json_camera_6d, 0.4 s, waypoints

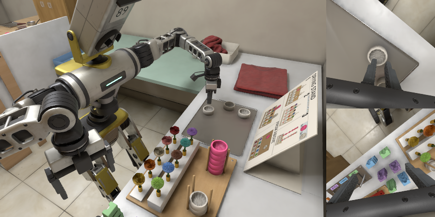R -181 172 520, 4 80 60, 80 -39 45, 110. L 228 -43 1063, 4 80 60, 14 -60 79, 20. Base. Camera 1489, -4 -80 -60
{"right": {"position": [-0.181, 0.172, 0.520], "rotation": [-0.595, -0.461, 0.658, 0.802, -0.387, 0.455], "gripper": 0.110}, "left": {"position": [0.228, -0.043, 1.063], "rotation": [-0.989, -0.052, 0.140, 0.143, -0.596, 0.790], "gripper": 0.020}, "base": [0.000, 0.000, 0.000]}

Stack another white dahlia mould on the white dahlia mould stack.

{"right": {"position": [-0.181, 0.172, 0.520], "rotation": [-0.595, -0.461, 0.658, 0.802, -0.386, 0.455], "gripper": 0.110}, "left": {"position": [0.233, -0.037, 1.085], "rotation": [-0.991, -0.046, 0.128, 0.130, -0.598, 0.791], "gripper": 0.020}, "base": [0.000, 0.000, 0.000]}
